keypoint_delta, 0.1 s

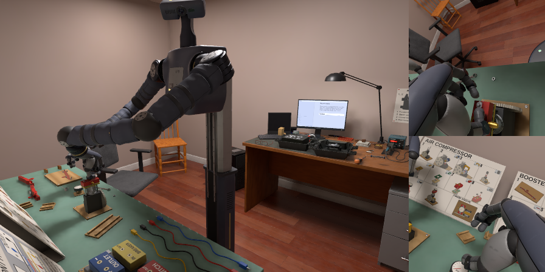R -594 400 1118, 5 81 -58, -52 -48 -71, 46, tips 15 16 124, 24 77 126, 7 77 126, -10 40 66, -21 39 60. L -448 393 958, -1 100 -1, -13 -1 -99, 9, tips 18 -28 106, 20 -60 108, 7 -44 65, -10 -41 58, -22 -40 53. Base. Camera 1383, 0 23 97, 100 2 0

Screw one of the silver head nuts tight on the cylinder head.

R500500500503502503498498496t500500500i500500500m500501500r500500500l500500500 L499501498515500496486500501t497502501i500500500m500500500r500500500l500500500 B500500500
